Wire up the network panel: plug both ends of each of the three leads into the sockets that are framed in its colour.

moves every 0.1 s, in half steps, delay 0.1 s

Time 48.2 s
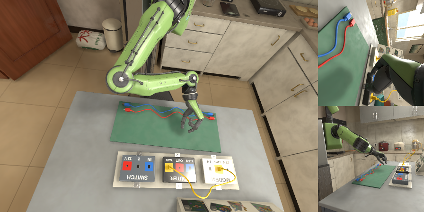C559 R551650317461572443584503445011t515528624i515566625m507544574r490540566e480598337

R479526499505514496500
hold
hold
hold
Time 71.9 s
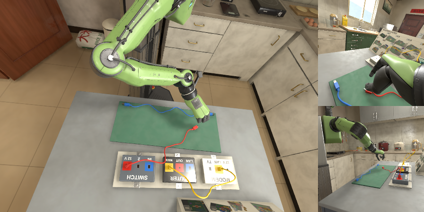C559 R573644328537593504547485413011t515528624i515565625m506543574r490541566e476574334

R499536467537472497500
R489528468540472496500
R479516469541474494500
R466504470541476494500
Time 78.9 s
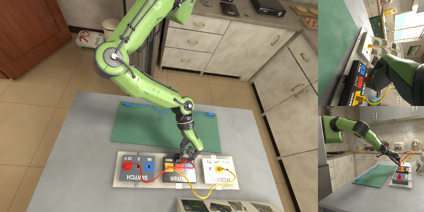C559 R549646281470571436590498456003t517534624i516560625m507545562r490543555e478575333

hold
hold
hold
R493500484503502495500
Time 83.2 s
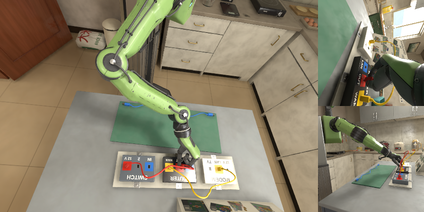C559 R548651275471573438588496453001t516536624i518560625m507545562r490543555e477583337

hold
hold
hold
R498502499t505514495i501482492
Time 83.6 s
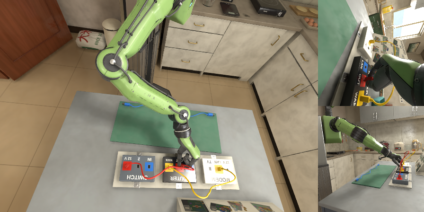C559 R548651275471573438588496453001t516536624i519560625m507545562r490543555e477583337

R500500500t502505499i500493498
R502500501t499500500i500501500
Rt499499499i500502500
R501492498t500500499
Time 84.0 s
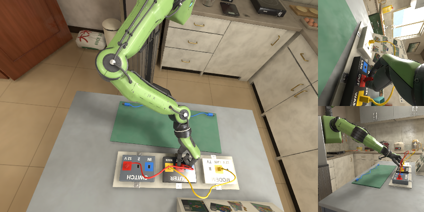C559 R548651275471573438588495453004t516533624i519561626m507545562r490543555e477583337

R502482497498500499500
R502476497t500501500
R503478499t499498501i497501500m500499511r500497510
R503486499501498498500t499504499i497496498
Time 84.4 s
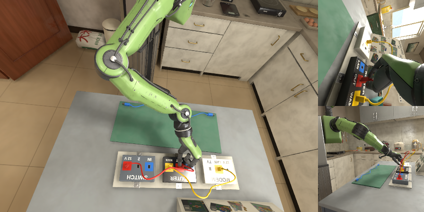C559 R548647275472573438588494453005t516533624i518562625m507544565r490542557e478575334

R502494501501500498500t499499500i497501500m500500506r500499506
Rm500500502r500500503
Rt500497501m500500502
R500500500t500502501i500498501
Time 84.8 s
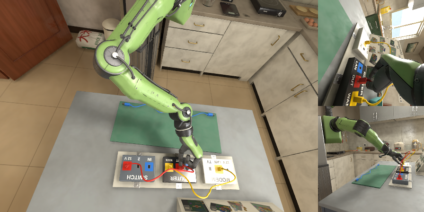C559 R548646275472573438588494453005t515532624i515562625m507543572r490540565e479573333

R501502498t500504500i500496500
Rt500505500i501495500
Rt500505500i501494500
hold
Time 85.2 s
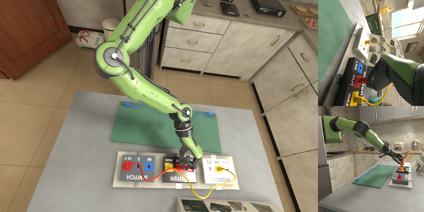C559 R548646274472573438588494454000t515536624i516557626m507544574r490540566e478574333

R501500498t500505500i500494500
Rt500506500i500499500
R493506500t501507500i500499499
R487514502501500503500t501509499i500499499
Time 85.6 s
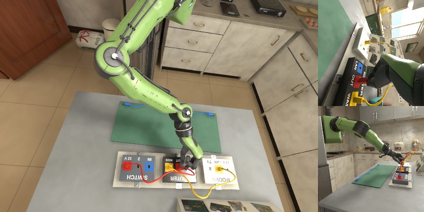C559 R548646274472573438588494454000t513538626i516556627m507544574r490540566e478574333

R487518502502500504500t502512496i502485496r500500499
R492520502t505522491i505475490m500500497r500500497
R491524499t506529487i506468485
R489526498t506524490i505473488m500500497r500500497
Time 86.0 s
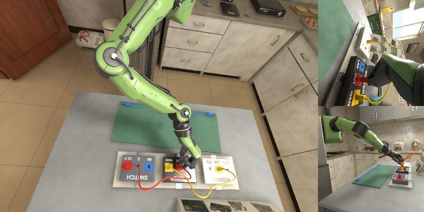C559 R548648275472573438589495454000t511541625i516555627m507544571r490540563e478577334

R487526499503502502500t505517493i504478491m500500497r500500497
R484528500t505511496i503484495m500500497
Rt504509497i502487496r500501498
R488522497
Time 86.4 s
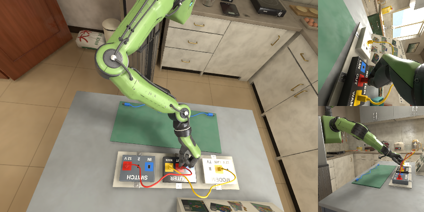C559 R547649276472573438589495454000t512540625i516555627m507544568r490541560e477578335

R490522494t504510497m500500501r500500501
R488522493
hold
hold
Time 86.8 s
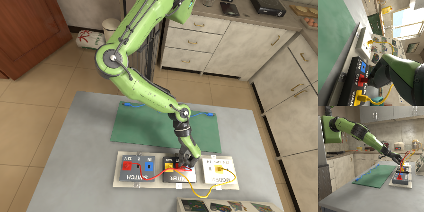C559 R548649276472573438589495454000t512540625i516555626m507544569r490541561e477579335

hold
hold
R495510497502502501500
R501500498
R501496498500500500500
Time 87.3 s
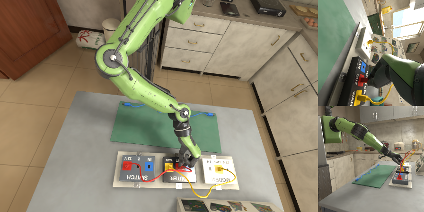C559 R548649275471573438588495453000t512539625i516554626m507544569r490541561e477578335

R499494502
hold
R499496502500500500500m500500501r500500501
hold
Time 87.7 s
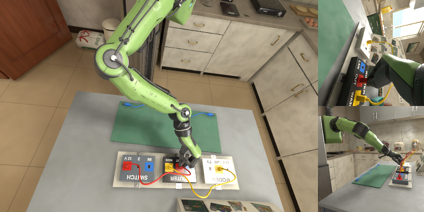C559 R548648275472573438588495453000t514539625i517550625m507544569r490541561e478576334

Rt501511497
Ri501493497
Rm500500499r500500499
hold
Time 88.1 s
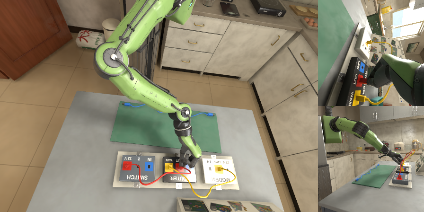C559 R548648276472573438588495453000t514540625i517549625m507544570r490541562e478576334

hold
hold
hold
hold
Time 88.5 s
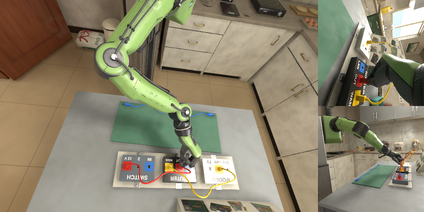C559 R548648276472573438588495453000t514540625i517550625m507544569r490541561e478576334

Rm500500501
R501500498t501508497i501495498r500500501
Rt501499499i499504500m500500503r500500503
R502498501t501492499i499511500m500500504r500500504
R505494508t500490500i498513501m500500504r500500504
R509492517t500491500
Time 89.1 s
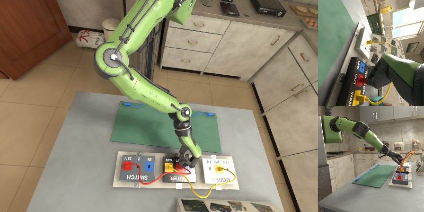C559 R548647276472573438588495453000t515536624i516556625m507544573r490541565e478575333

R511490528t500496500
R512492531
R509494520
hold
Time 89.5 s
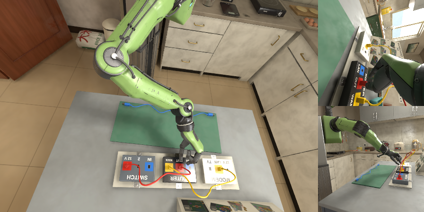C559 R550646281472573438588495453008t515530624i515562626m507544574r490541566e478575334

hold
hold
hold
R505486508500510493500t500498500i500503500
R512468514499522483500
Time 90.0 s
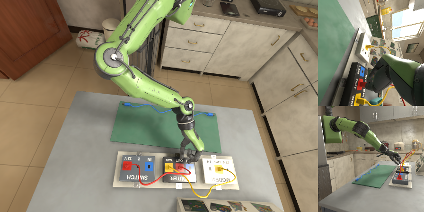C559 R550645281472573438588494453008t515530624i515562626m507544574r490541566e478575333

R529438522496532472500t500498500
R542412527495538462500
R550396533494536456500
R552390529494532456500
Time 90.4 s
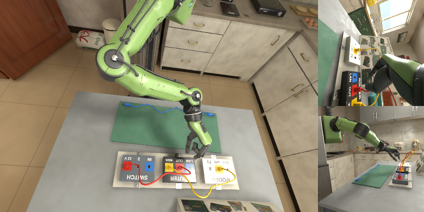C559 R557631286475578443571475434011t515528624i515565626m507544574r490541566e481579333

R553388528496526453500
R553392525498522450500
R546416516502520450500
R538446507506520455500
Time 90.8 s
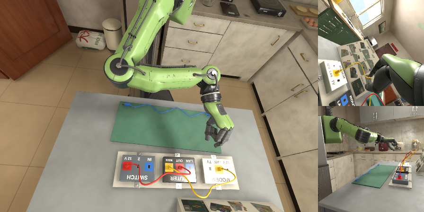C559 R569609292493583444545453424011t515528624i515565626m507544574r490541566e488588334

R524482496511518467500
R512506491511514478500
R504512493507508488500
hold
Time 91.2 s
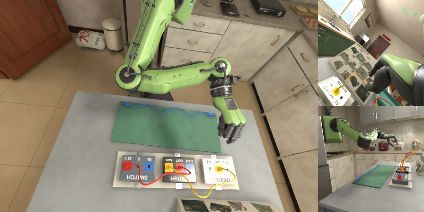C559 R574607292505587451525451416011t515528624i515565626m507544574r490541566e493595335

R498500499
hold
hold
hold
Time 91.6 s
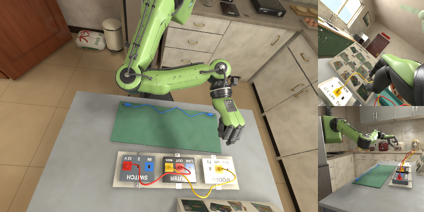C559 R574607291505587451524451416011t515528624i515565626m507544574r490541566e492594335

B499500504
B496500516
B493500534
R502498504 B489499550
B486499562
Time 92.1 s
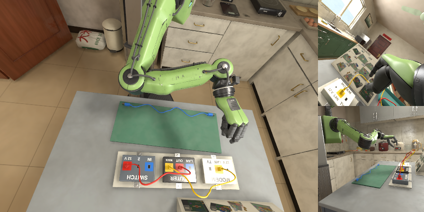C559 R582607296509587451529451418011t515528624i515565626m507544574r490541566e500595334

R503498502 B484499568
B484499569
B485499567
B487499559
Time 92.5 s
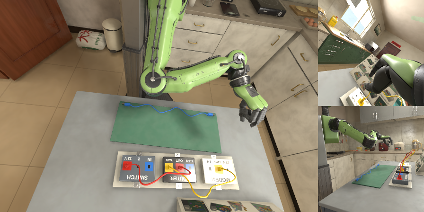C559 R606607313518587454545451425011t515528624i515565626m507544574r490541566e518595335

B490499546
R500500500 B493500530
R498500499
R497502498 B494500503
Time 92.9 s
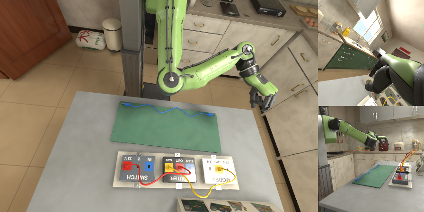C559 R618607326523587457554451431011t515528624i515565626m507544574r490541566e526595336

B486500501
B474500503
B464500505
B455500507
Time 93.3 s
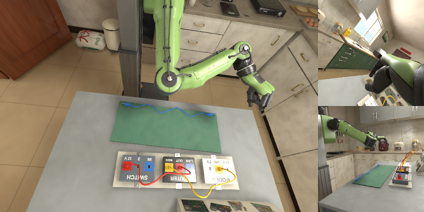C559 R612608327523587457554451431011t515528624i515565626m507544574r490541566e517594337

B447499508
B440499509
B435499509
B432499508
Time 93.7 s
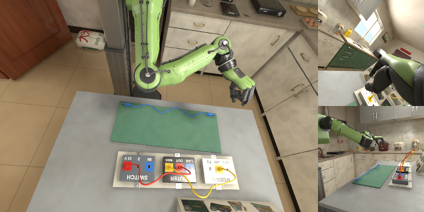C559 R592607331525587457556451433011t515528624i515565626m507544574r490541566e496594339

B430499509
B431499509
B433499510
B436499509
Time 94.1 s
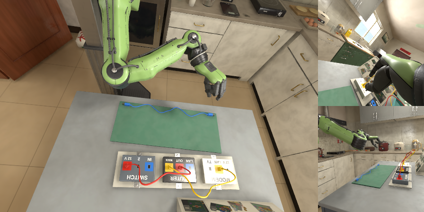C559 R569607335526587458557451434011t515528624i515565626m507544574r490541566e477594340

B441500508
B448500506
B457500507
B465500506
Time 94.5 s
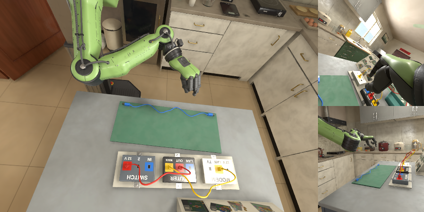C559 R544607338527587459559451436011t515528624i515565626m507544574r490541566e451594340

B475500504
B486500502
B496500505
B501500516
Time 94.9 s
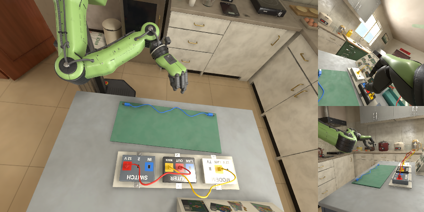C559 R536607339528587459559451436011t515528624i515565626m507544574r490541566e444594340

B502500533
R503500502 B502500550
R501498503 B503500561
R501498503 B503500568
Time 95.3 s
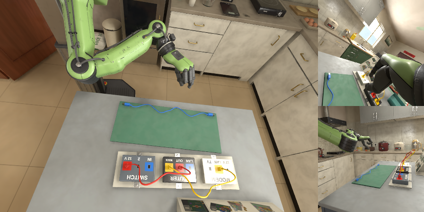C559 R550607352532587462566451443011t515528624i515565626m507544574r490541566e460595345

B503500569
B503500565
R499498502 B502500554
B501500541
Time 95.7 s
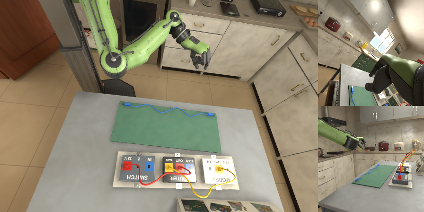C559 R569607380538587469576451457011t515528624i515565626m507544574r490541566e482595356

B501500524
R498500496
hold
hold
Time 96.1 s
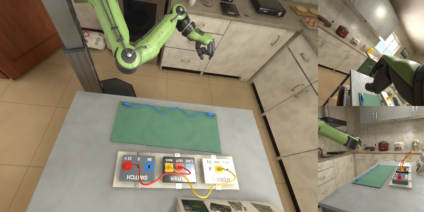C559 R573607389540587471578451461011t515528624i515565626m507544574r490541566e486595358

hold
R499500502
hold
hold
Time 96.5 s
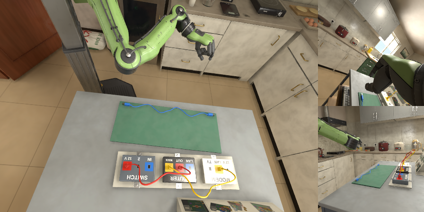C559 R573607389540587471578451461011t515528624i515565626m507544574r490541566e486595358

R504510486507510497500
R508522467515520495500
R512538444523534493500
R517552426528544489500
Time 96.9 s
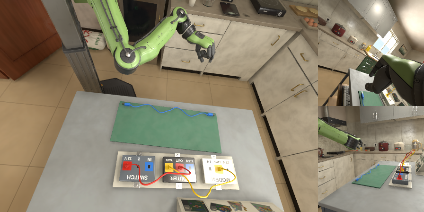C559 R574610385539588474573452451011t515528624i515565626m507544574r490541566e485594357

R518564413532550486500
R516570407530550485500
R515572409529548483500
R514574410529548483500
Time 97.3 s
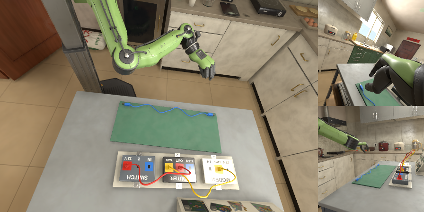C559 R578624367540589479545461420011t515528624i515565626m507544574r490541566e484596358

R515576418530548481500
R516574428531546479500
R517566445528542480500
R515556463527536482500
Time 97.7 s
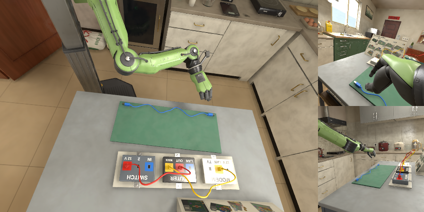C559 R582640350546587485510478403011t515528624i515565626m507544574r490541566e485603363

R512542479521528485500
R507528488515520490500
R505512496509510493500
hold
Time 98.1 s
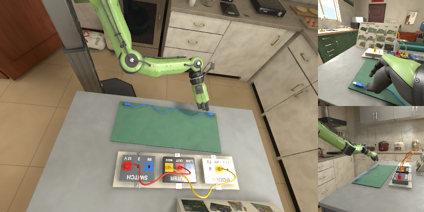C559 R584649346552585488490492401011t515528624i515565626m507544574r490541566e488606368

R498498499500500500500
hold
R499500502
hold
R499504502
R500516500e500516500
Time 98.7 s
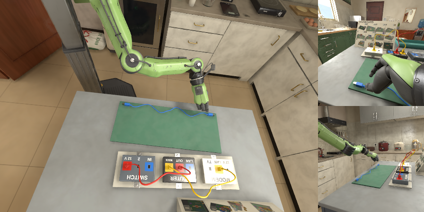C559 R584649346552585488490492401011t515528624i515565626m507544574r490541566e488606368

R500528500e500530500
R500532500e500536500
R502520501e500524500
hold
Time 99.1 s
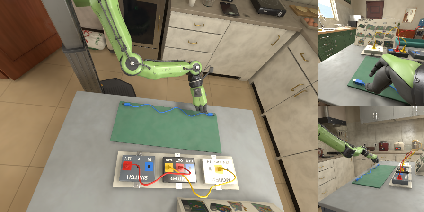C559 R584654346552585488490492401011t515528624i515565626m507544574r490541566e488612368

hold
hold
hold
hold
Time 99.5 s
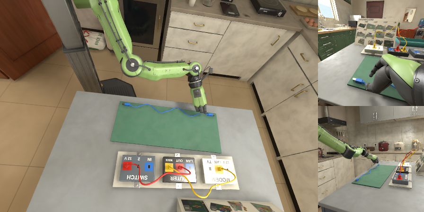C559 R584655346552584488490492401011t515528624i515565626m507544574r490541566e488612368

R514506497503498499500
R528510491505498499500
R537516489508498498500
R537522489508496498500
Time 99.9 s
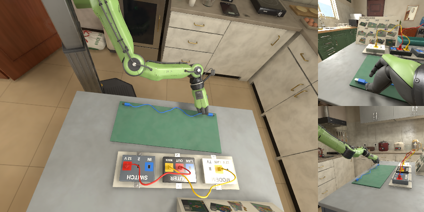C559 R589657345553585491491496401011t515528624i515565626m507544574r490541566e492612371

R528524491507496500500
R518526494
R508520498504498500500
R503514499
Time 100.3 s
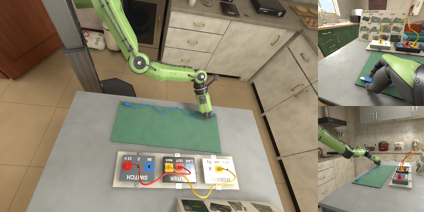C559 R594662344553585496493500400011t515528624i515565626m507544574r490541566e496613375

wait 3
Ri499501500
hold
Rt500506500i500495500
Rt500505500
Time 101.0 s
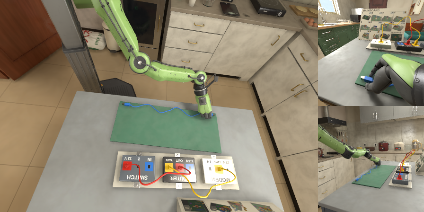C559 R594663344553585496493500400011t515528624i515565625m507544574r490541566e496613376

Rt500505500i501494500
Rt500500499i501493500
R500502500t500499500i501494500
Ri501493500
